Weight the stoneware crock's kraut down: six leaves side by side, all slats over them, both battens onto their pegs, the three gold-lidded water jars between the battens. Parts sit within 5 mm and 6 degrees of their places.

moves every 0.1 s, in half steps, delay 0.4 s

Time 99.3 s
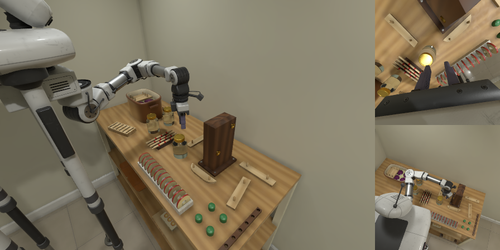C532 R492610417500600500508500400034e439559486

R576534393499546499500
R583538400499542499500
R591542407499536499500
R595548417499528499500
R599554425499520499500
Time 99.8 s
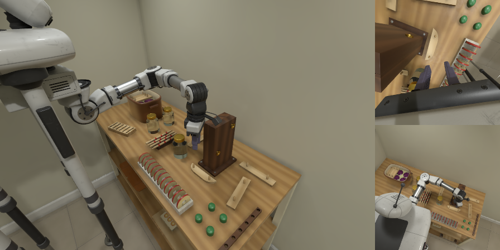C532 R506616390499600500465500406034e459563467

R592560438
R581564453
R557562471
R535556486
R517542496
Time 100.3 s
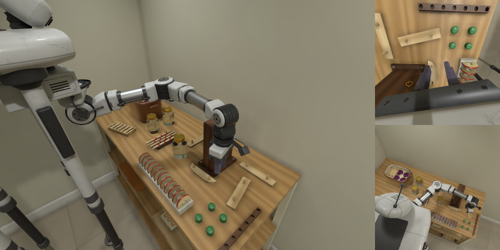C532 R528627367499600500439499421034e473570439

R507528501
R501516501
R500510503
hold
hold
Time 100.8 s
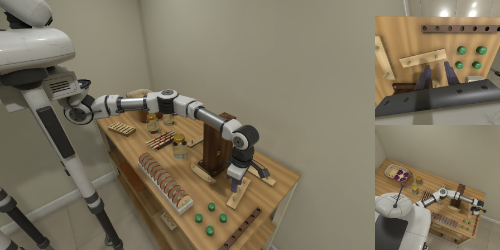C532 R540642359499600500438499421034e476578423

R500500500
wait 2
R500524500
R500548503501502499500
R500568503
R501568501
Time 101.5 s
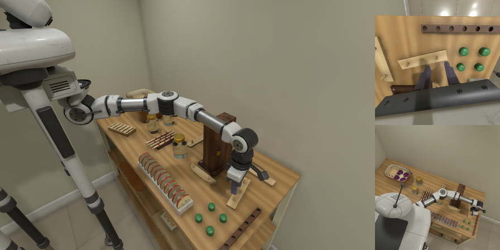C532 R540644359500600500439500421034e476579423

R500556500
R500536500500500500466
R500516500
hold
R500502500
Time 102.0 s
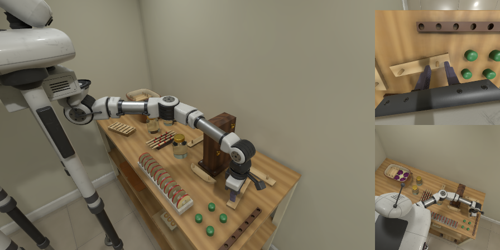C532 R540657359500600500438500422034e476585423

hold
hold
hold
hold
hold
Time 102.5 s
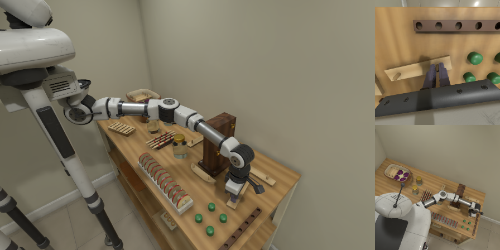C532 R540660359500600500438500422009e476587422

R500480500
R500458500
R500438500
R500432500
R500430500
R500428500
R500428500
R500428500
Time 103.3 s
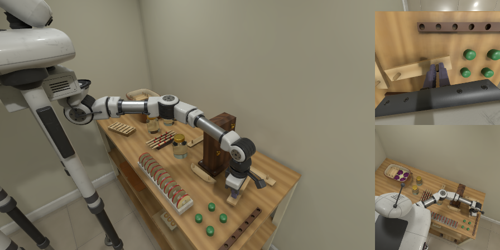C532 R540650359500600500438500422009e476582423

R500430500
R499426501
R496410507
R491392516
R480380533
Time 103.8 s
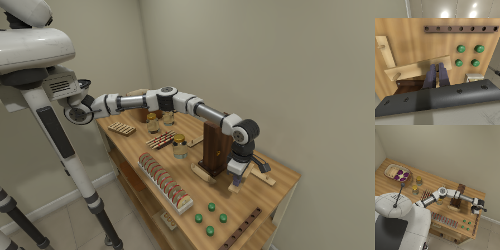C532 R540632359500600500438500422009e476573424

R471380552e481448553
R459392571e473450573
R451406586e466454588
R443422600e458460600
R440434607e449468606
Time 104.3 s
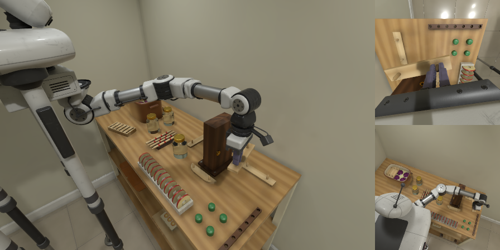C532 R537609364501600500438501422009e475562427

R436450615500498500500e442480610
R433460618500494500500
R433470620500484503500
R432476622500472503500
R430484623500458503500
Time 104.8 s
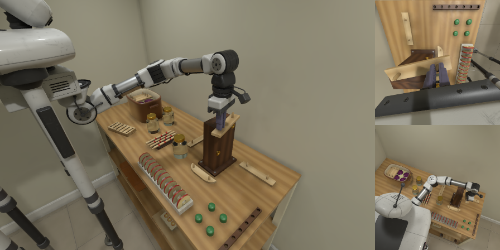C532 R523587390501600500438501421009e463551455

R430490623500450500500
R430494623500444500500
R430498623500438500500
R430502623500432503500e391504566
R430504623500428503500
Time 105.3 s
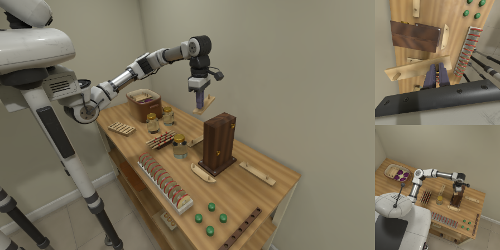C532 R508581417501600500457500410009e447548475

R430508623501426501500
R432510622500422500500
R430512621500420500500
R430514621501418501500
R432516622501416501500e396506513
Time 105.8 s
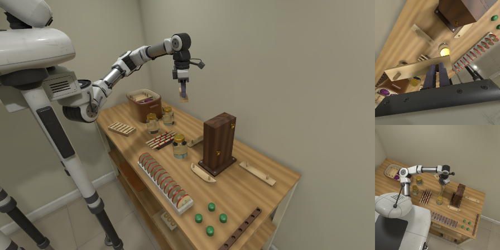C532 R489581451500600500518500402009e414548495

R432518622501416501500
R432522622500418500500
R432522619501420501500
R432524619501420501500
R432526619501422501500
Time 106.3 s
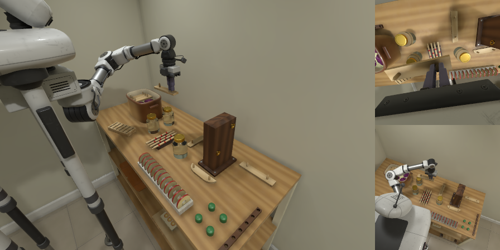C532 R474585479500600500574500433009e392548500

R432528619500426500500
R433528618500430500500e453516495
R433530618503434500500
R433534618501440501500
R433536618501446501500
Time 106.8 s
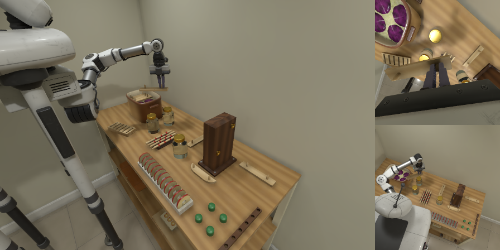C532 R457591509499600500600501496009e371550499

R434538616501452501500
R436540615501462501500
R436542615501470499500
R441544609501484499500
R446546597
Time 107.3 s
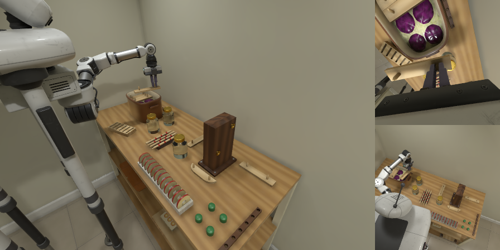C532 R441599538499600499588501547009e361554498

R461544575
R474538552501502501500
R487532526
R496524510
R501516501
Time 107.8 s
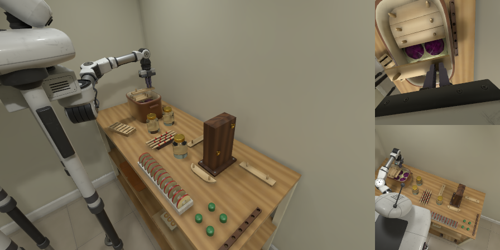C532 R426610565500600499578501563009e363560500

R503510500
hold
hold
hold
R501514499499500499500
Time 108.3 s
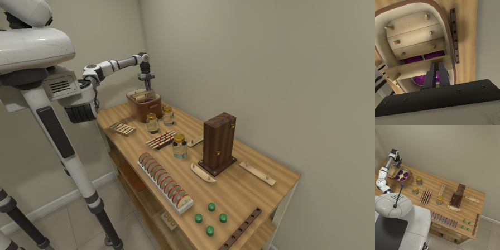C532 R423617570499600500578501562009e365564502

R501532496496500499500
R500548497
R501548499
R500544500
R500536500
R499528501
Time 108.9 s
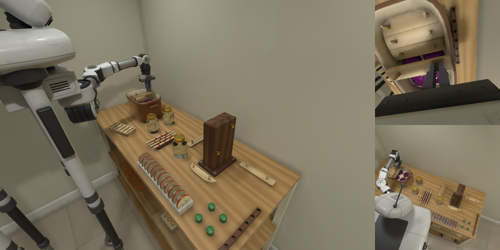C532 R423621570500600498578501562009e365567502

R499520501
R497512503
R496510504500500500510
R497506503500500500508
R499504501
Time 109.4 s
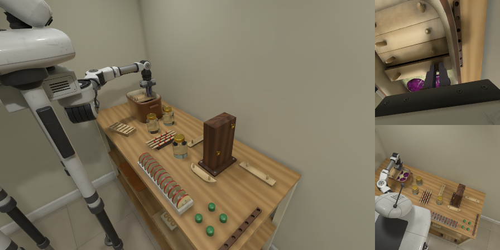C532 R423631570500600498579501562009e364572502

hold
R500502500
hold
hold
hold
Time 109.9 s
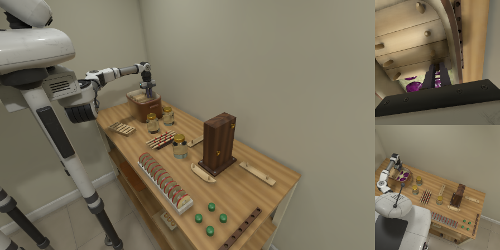C532 R423632571500600498579501562019e364572502

hold
R500480500
R501456499
R504434496
R512426487501502499500
R531418463501504499500
R553414440500508497500e494462492
R570422421501512496500e495466493
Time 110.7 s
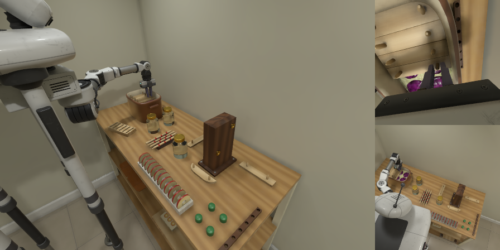C532 R423629571500600498579501562017e365570502

R577434413503516494500e500468494
R581444406504518496500e503472494
R584448403505520494503
R586454403504522493500
R586460403505524491506
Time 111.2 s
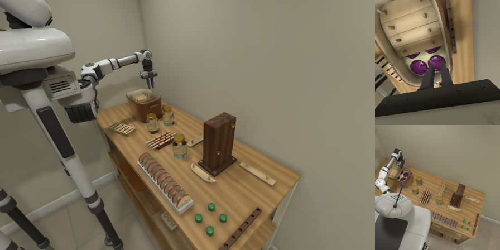C532 R432609560502600499582499558017e364561501

R588464401505526491500
R589466400507528493500
R591470401507530493500
R590472398510530493504
R590476398510530493500
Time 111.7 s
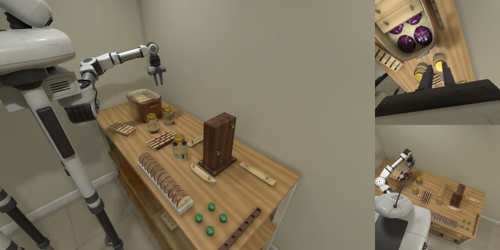C532 R453597536507600503590492542023e366554500

R590476398511532491500e562488503
R591478401512534492500
R591482401512534492505
R590484398514534494500
R592486397515532492500
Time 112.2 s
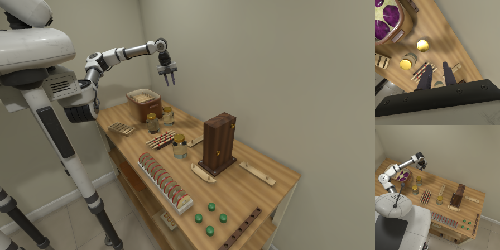C532 R475589510515599508597484518027e377549500

R592490397515532492500e596508490
R590492398515534492500e604520487
R590496398515534495500e605510477
R592496400518532495503
R592500397518532495500
